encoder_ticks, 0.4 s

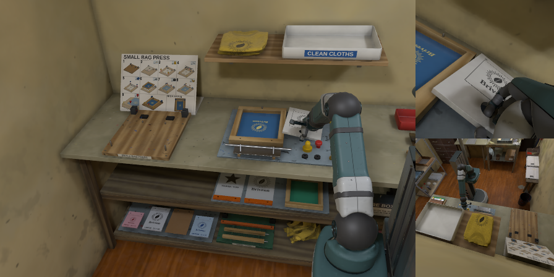R joints 77 42 91 4 21, 234 -661 19, 24 -10 -96, -7 -99 8, 10, tips 18 30 106, 18 65 108, 6 44 74. Torso joints 505. Base. Camera 201 768 1004, 26 -78 -57, -96 -26 -7
2929,2520,3082,2090,2287,10,18,30,106,18,65,108,6,44,74,505,0,0,2048

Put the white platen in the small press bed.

2928,2525,3101,2041,2289,10,18,30,107,17,65,108,6,44,74,505,0,0,2048
